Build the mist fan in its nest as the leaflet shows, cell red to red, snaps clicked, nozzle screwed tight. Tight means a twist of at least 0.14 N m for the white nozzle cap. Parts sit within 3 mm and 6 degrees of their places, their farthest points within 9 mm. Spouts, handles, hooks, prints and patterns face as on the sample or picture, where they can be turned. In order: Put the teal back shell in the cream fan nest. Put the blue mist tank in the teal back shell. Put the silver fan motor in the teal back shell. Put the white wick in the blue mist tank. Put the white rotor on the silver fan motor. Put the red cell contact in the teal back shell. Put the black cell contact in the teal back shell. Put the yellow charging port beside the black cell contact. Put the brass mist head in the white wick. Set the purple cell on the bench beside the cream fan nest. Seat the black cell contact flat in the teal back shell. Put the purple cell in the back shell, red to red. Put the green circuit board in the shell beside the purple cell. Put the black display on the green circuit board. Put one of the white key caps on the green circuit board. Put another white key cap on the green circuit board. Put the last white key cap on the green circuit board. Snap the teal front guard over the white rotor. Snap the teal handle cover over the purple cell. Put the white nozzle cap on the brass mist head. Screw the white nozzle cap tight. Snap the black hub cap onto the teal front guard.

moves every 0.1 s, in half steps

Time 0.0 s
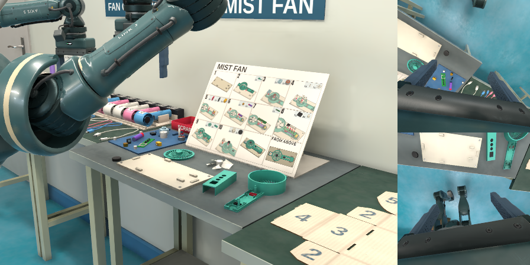C516 R466537509501600500590499457110e499495443 L411551567500600501410500544110e337508558

hold
R500494500 L500494500
R500480500e500482500 L500480500e500482500
R500464500e500464500 L500462500e500464500
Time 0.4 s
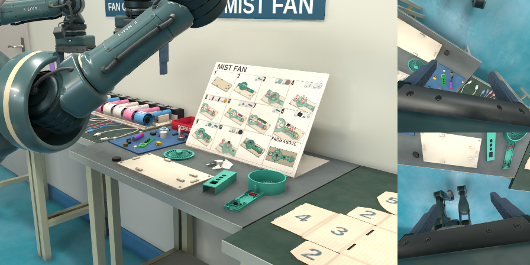C516 R466534509500600500590499457110e499494443 L411548567500600500410500544110e337506558

R500452500e500454500 L500452500e500454500
R500450500e498454500 L500452500e500454498
R500454500e500458500 L500456500e500456498
R500468500e502462500 L500468500e500462502
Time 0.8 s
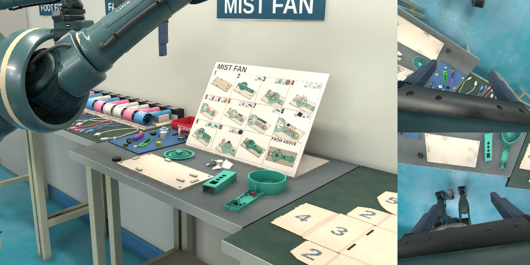C516 R466525509500600500590499457110e499484443 L411539567500600500410500544110e337496558

R500486500e502476500 L500484500e498478502
hold
hold
hold
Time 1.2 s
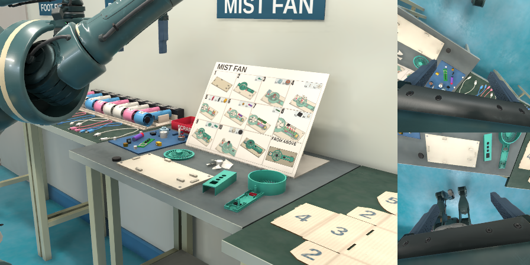C516 R466523509501600500590499457110e499481443 L411537567500600500410500544110e337494558

hold
R516500497500504500460
R536500497500510500460
R564500496500520500460
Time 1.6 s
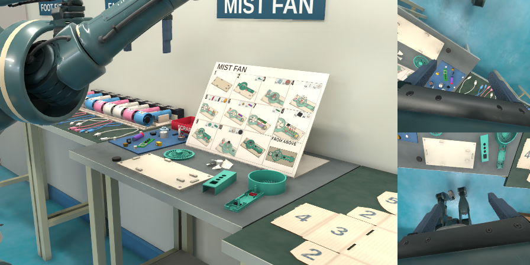C516 R471523508500600500588499452096e500482442 L411537567500600500410500544110e337494558

R586500493500526500460e515520471
R598500491500530500460
R604498491500532498460
R606500490500532498460
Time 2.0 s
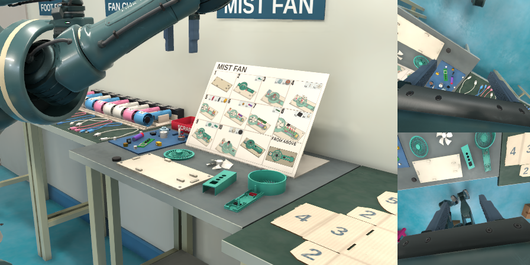C516 R492523506500600500575500433060e504488436 L411537567500600501410500544110e337493558

R606500490500532500460e509518484
R604506491500532500460e508516488
R602516493500530498468e508516494
R598536493500532498500e510522496
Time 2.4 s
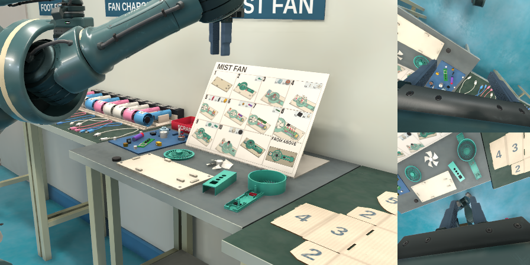C516 R515525504500600500557500418024e506492434 L411537567500600501410500544110e337493558

R590552493500532498500e510524496
R578568493500532498500
R564578496500532498500
R552590496500532498500e516546495
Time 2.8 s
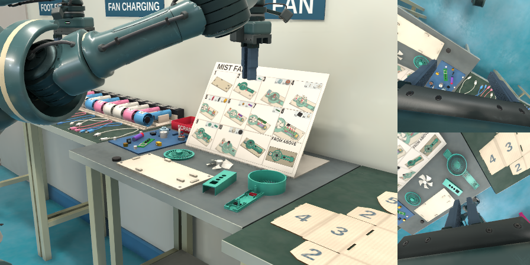C516 R530541503500600499535499406014e508498433 L411537567500600500410500544110e337493558

R544596497500532500500e516550495
R536600497502532500500e514548494
R528600499502530498500e512546496
R520602499500530498500e510544500
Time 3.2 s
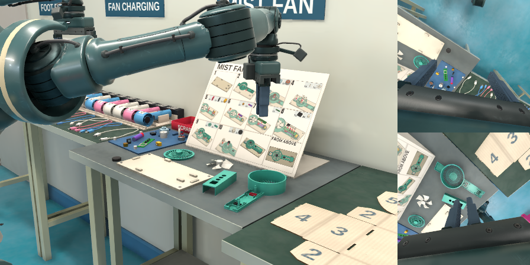C516 R537560503500600500515500401014e511509432 L411537567500600501410500544110e337493558

R516604499500532500500
R512604500502532500500
R510604498502532500500
R506598498500530500500
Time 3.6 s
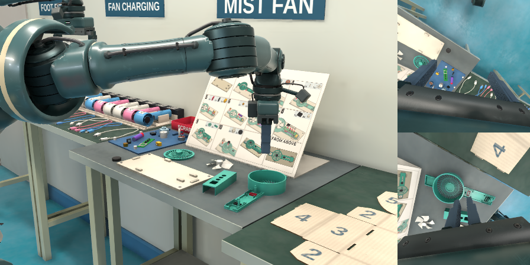C516 R540586502500600500488500401014e513516434 L411537567500600501410500544110e337493558

R504588500500526500500
R502570502502520500500
R500550502502516500500
R500524500
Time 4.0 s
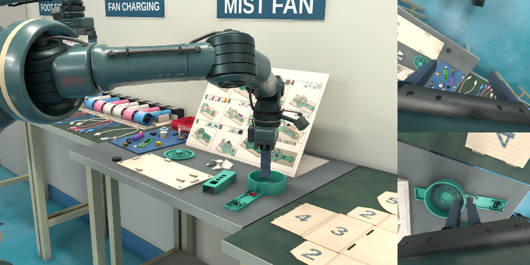C516 R540599502500600500473500404014e513520437 L411537567500600501410500544110e337493558

hold
R500500500
hold
R500502500
R500512500
R498524500
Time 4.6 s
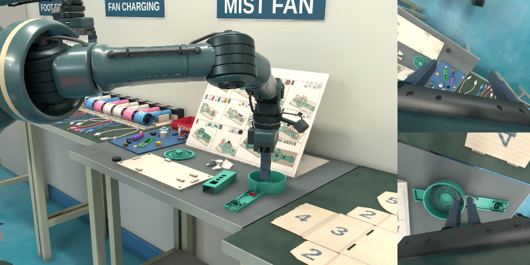C516 R541601502500600500474500404014e513521437 L411537567500600500410500544110e337493558

R498532500
R500532500
R500528500
R500518500
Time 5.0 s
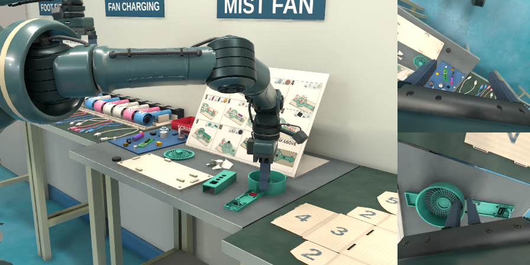C516 R540607502500600500474500404014e513523439 L411537567500600500410500544110e337493558

R500508500
hold
R500500500
R500500500500500500486
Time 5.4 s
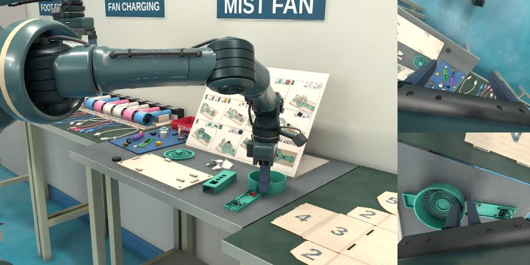C516 R540608502500600500474500404014e513523439 L411537567500600500410500544110e337493558

hold
hold
hold
hold
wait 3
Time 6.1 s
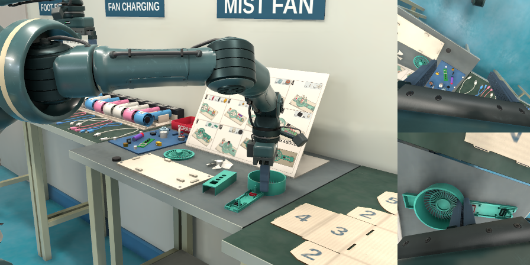C516 R540608502500600500474500404002e513523439 L411537567500600500410500544110e337493558

R500484500
R498466502
R486454508500488500500
R473452519500476500500
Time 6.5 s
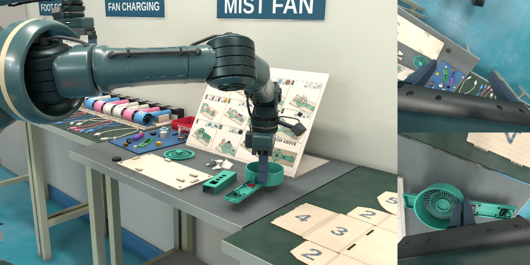C516 R538601504500600500480500402002e513521438 L411537567500600500410500544110e337493558

R457462529500468500500
R447476538500464500500
R441486542500462500500
R439490542500464500500
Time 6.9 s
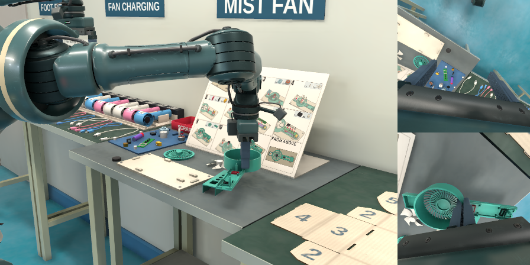C516 R527596512501600500506500400002e513519441 L411537567500600500410500544110e337493558

R439494542500464500500
R437496542500464500500
R437498542500464500500e493488544
R439498542500464502500e492486546
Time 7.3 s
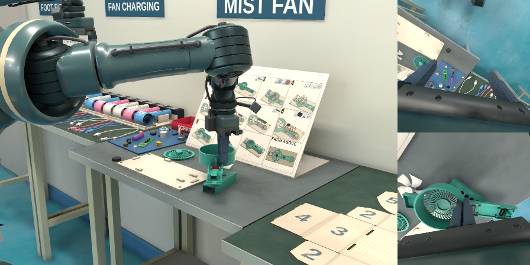C516 R514595521501600500533500406002e512517448 L411537567500600500410500544110e337493558

R441496542500464502500e491494544
R439500542500464500500
R439502542500464500500
R439502544502462500500
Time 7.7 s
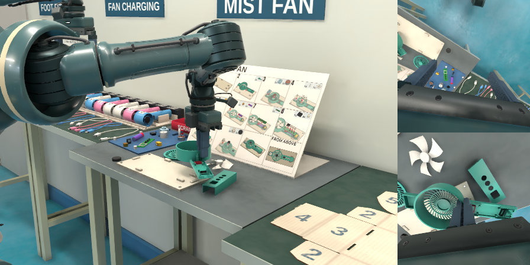C516 R501595530500600500558500418002e510517458 L411537567500600501410500544110e337493558

R439504542500464500500
R439504542500464500500
R439506542500464500500
R439510542502462500500
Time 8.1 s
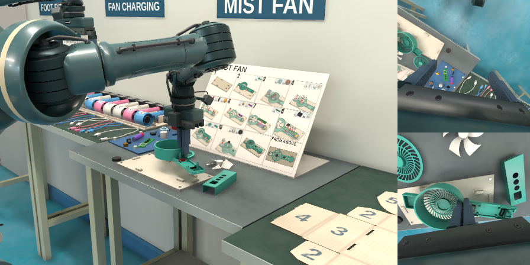C516 R487596539500600500578500437002e506517469 L411537567500600501410500544110e337493558

R441514542502464500500
R445520538500466500500e472508553
R461524527500472500500e477510541
R477524517500480500500e485508525
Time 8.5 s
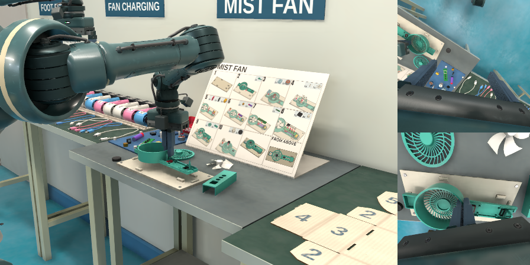C516 R477601546501600500590500457002e501519480 L411537567500600500410500544110e337493558

R490516506502488500500e494508510
hold
hold
hold
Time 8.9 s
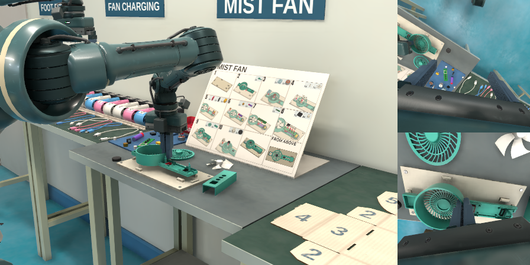C516 R477602547501600501592500460002e500520481 L411537567500600501410500544110e337493558

R502502500498502500500
R502506500
R502508500
R500510500
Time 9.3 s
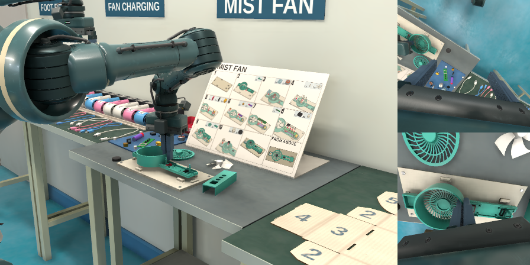C516 R477603547501600500591499460002e500521481 L411537567500600500410500544110e337493558

R500512500
R500512500
R500510500
R500512500
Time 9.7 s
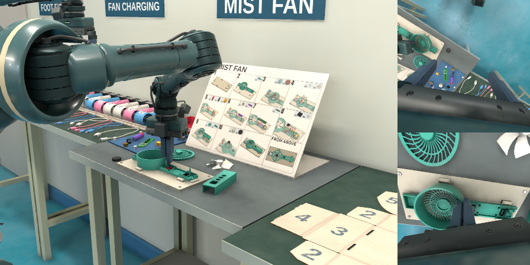C516 R477606547501600500591500460002e500522482 L411537567500600500410500544110e337493558

R500514498
R502516496
R502524494
R504530492
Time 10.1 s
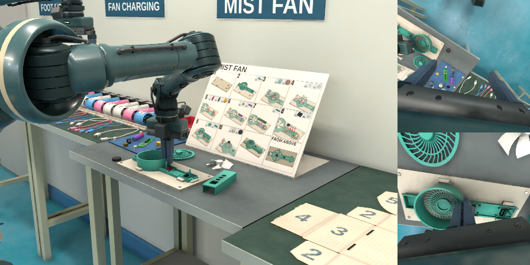C516 R477606547500600500591500460002e500523482 L411537567500600501410500544110e337493558

R504536490
R504542488
R504544488
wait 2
R502524492
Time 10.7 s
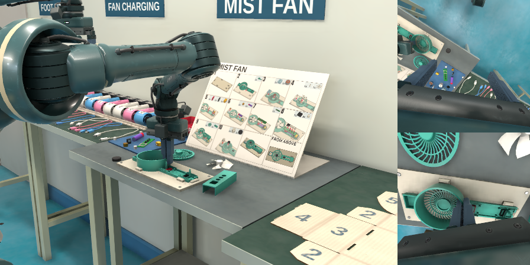C516 R477606547500600500591500460002e500523482 L410537567500600501410500544110e337493558

R502506498500500498510
R500502498500500498508
hold
hold
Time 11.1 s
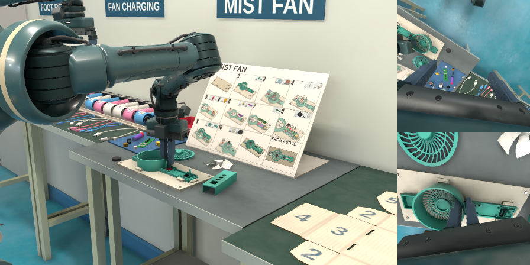C516 R477607547501600500591499460010e500523482 L411537567500600500410500544110e337493558

hold
R502498500
R502494500
R500478500
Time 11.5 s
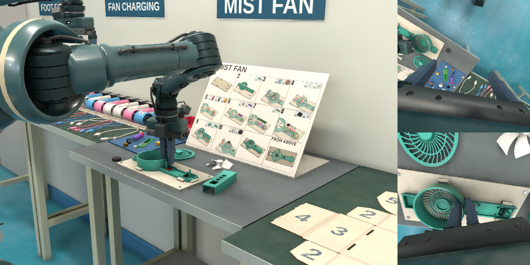C516 R477606547501600500591499460010e500523481 L411537567500600501410500544110e337493558

R500460500
R508440490
R517430475
R536440451e528466443
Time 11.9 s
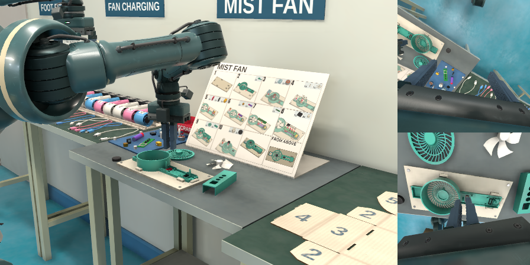C516 R480593543501600501591499460010e502517477 L411537567500600500410500544110e337493558

R556460428498500502500e535474421
R567482414
R567494412
R567500412
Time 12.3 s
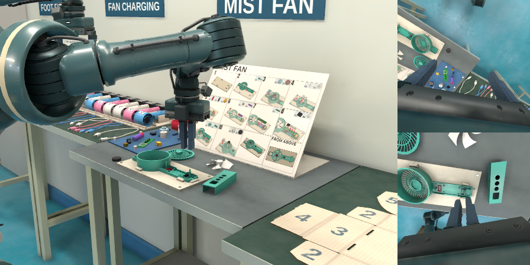C516 R492589527500600500591500460010e510514457 L411537567500600500410500544110e337493558

R563504418
R548508438
R531510459
R515506479
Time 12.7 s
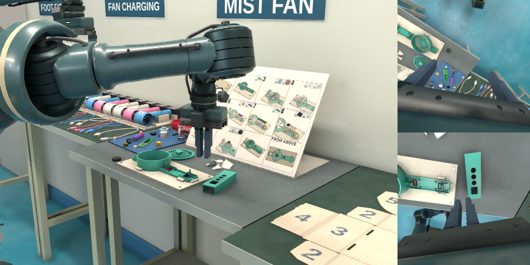C516 R503590513500600500591500460010e513517441 L411537567500600500410500544110e337493558

hold
hold
hold
hold
B500500499
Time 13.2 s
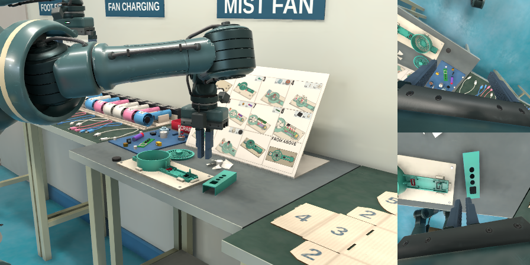C516 R503590513500600500591500460010e513517441 L411537567500600500410500544110e337493558

B503500493
B508500481
B514499468
B519498455
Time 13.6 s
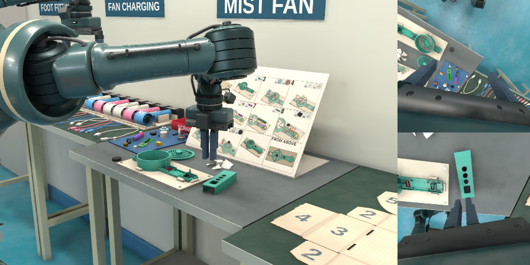C516 R507590509500600500589500455010e514517437 L418537568500600501413500548110e344493563

B523498444
B526498435
B529498430
B530497427
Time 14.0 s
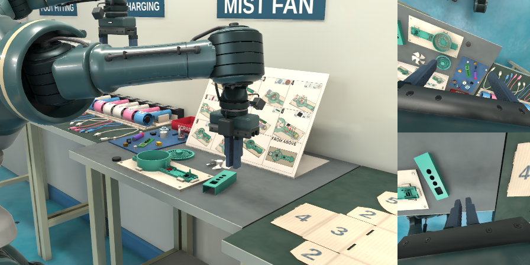C516 R522590493500600500579500439010e515517421 L445537568500600500423500564110e371493576

B531497424
B530497426
B528497431
B526497437
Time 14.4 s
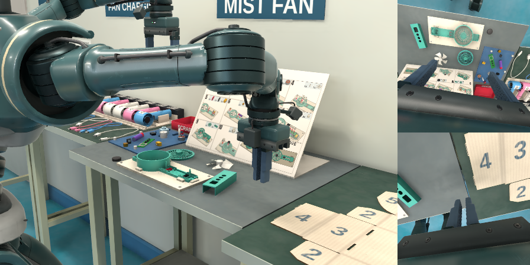C516 R535590471500600500564500423010e512517403 L477537561500600500439500579110e407493586

B522498447
B517499457
B512499469
B507500483
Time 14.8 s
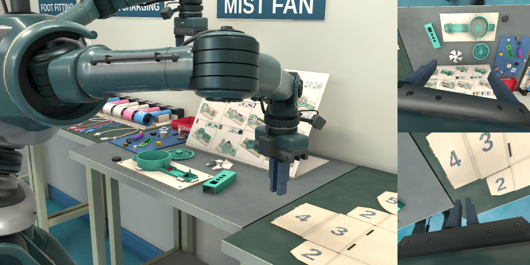C516 R541590457500600500553500415010e508517392 L495537554500600500450500587110e429493588

hold
hold
hold
hold
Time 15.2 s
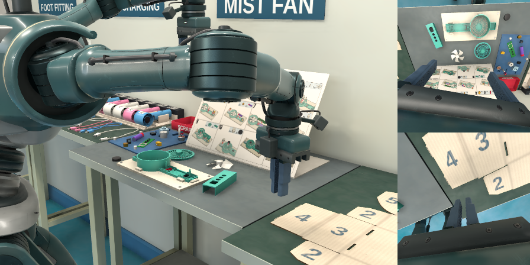C516 R541590456500600500552500415010e508517391 L496537553500600500451500587110e430493588

hold
hold
hold
L495500516500494500460
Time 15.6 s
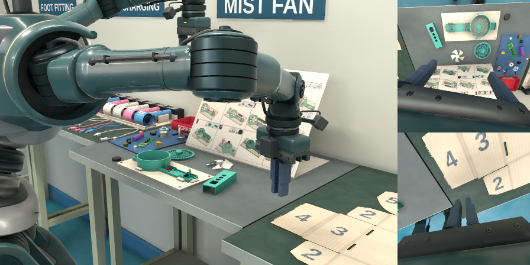C516 R541590456500600500552500415010e508517391 L496537553500600500451500587110e430493588

L489500534500488500460
L478500561500480500460
L471500583500472500460
L467500597500466500460
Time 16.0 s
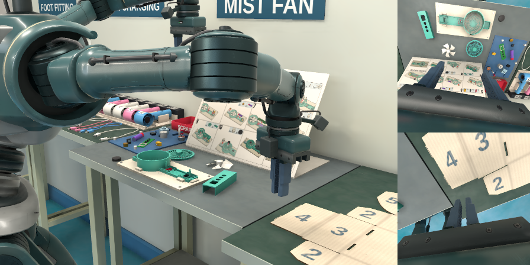C516 R541590456500600500552500415010e508517391 L491537568501600500436500577076e423495593

L467500601500466500460
L465500601500464500500e447506528
L463500603500464500500e449504524
L465500601500466500500
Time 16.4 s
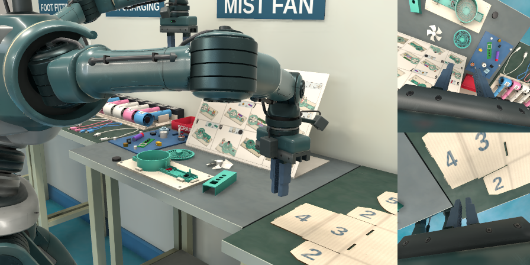C516 R541590456500600500552500415010e508517391 L484537587501600500420501560045e411497600

L467502601502466500500
L465510601502464502500
L465520599500464502500
L467534595500464500500
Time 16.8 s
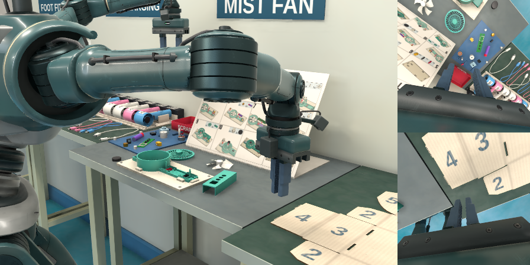C516 R541590456500600500552500415010e508517391 L476540612500600500406500534041e404501604

L471548591500464500500
L473562581502466500500e478522511
L474574573502466500500
L480584561502464500500
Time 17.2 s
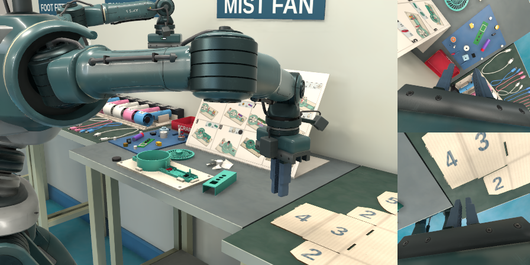C516 R541590456500600500552500415010e508517391 L470554629500600500400500508041e399506606

L484592551500464500500
L487596538500466500500
L489602530500466500500
L493604522500466500500
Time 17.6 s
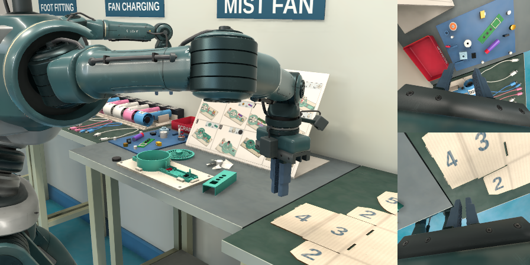C516 R541590456500600500552500415010e508517391 L468575637500600500402500481041e398515608

L495606518502464498500
L496600512502466498500e508530502
L498590506500470500500
L500572502500476500500
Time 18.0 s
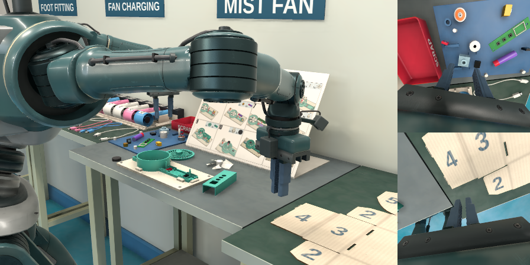C516 R541590456500600500552500415010e508517391 L467594639500600500408500460041e401522608

L500550500500484500500
L500524500500492500500
L500506500
hold
hold
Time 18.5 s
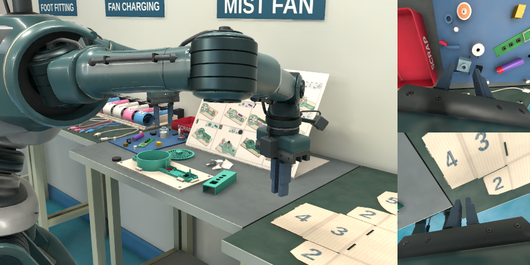C516 R541590456500600500552500415010e508517391 L467601639500600500412500453041e402525608

hold
L500514500
L500530498
L500532498
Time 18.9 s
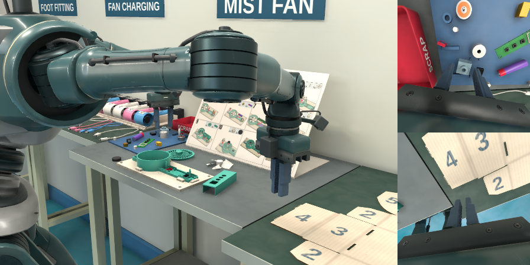C516 R541590456500600500552500415010e508517391 L467605639500600500412500453041e402526608

L500524500
hold
L500504500
hold
L500500500500500498460
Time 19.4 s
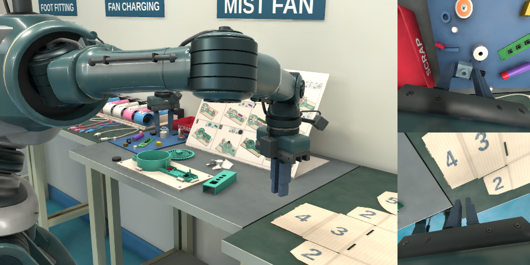C516 R541590456500600500552500415010e508517391 L467607639500600500411500453041e403528608

hold
hold
hold
hold
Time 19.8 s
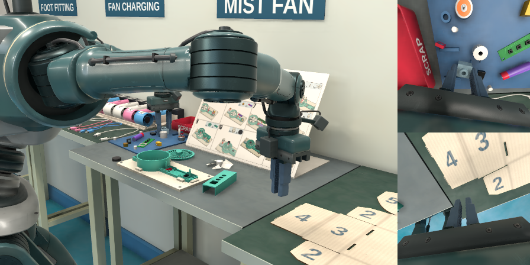C516 R541590456500600500552500415010e508517391 L467607639501600500411501453027e403528608

hold
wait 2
L500484500
L500468496
L495460474500496500500
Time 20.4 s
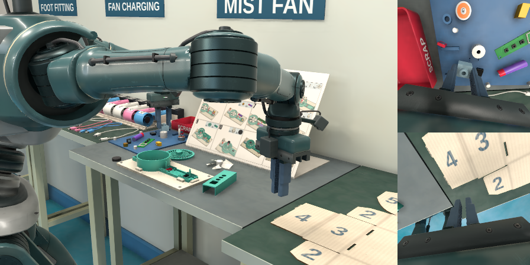C516 R541590456500600500552500415010e508517391 L467604639501600500412501453027e402526608

L492458450500492502500
L488466426500490502500
L485478408500490500500
L483488399500490500500
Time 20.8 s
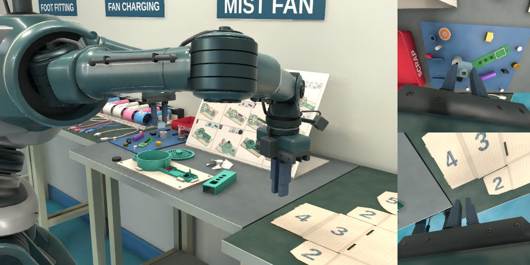C516 R541590456500600500552500415010e508517391 L464596621501600501415501447027e393522609

L483492399498490500500e474486501
L483494399498488500500
L483498397498488500500
L483500399498490500500
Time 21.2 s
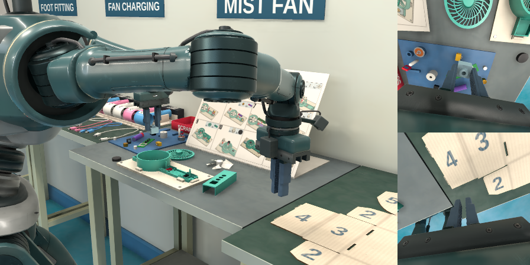C516 R541590456500600500552500415010e508517391 L460596599501600500420501440027e388520610

L485500398498490500500
L485500398498488500500
L483502399500488500500
L483504403500490500500e532492497
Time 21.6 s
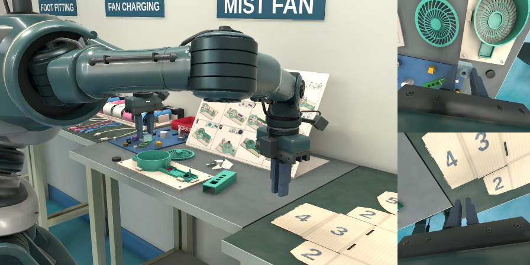C516 R541590456500600500552500415010e508517391 L457596577501600501425501434027e391520609

L485506410498490500500
L490506430498492500500
L493506456
L495504478
